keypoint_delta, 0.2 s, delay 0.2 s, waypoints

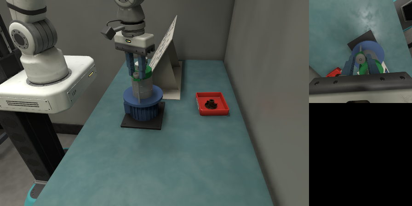R -64 276 561, 0 100 0, -83 0 56, 31. Base. Camera 491, -2 57 82, 100 3 0

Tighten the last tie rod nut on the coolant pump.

R500500501507500543495500454 B500500500
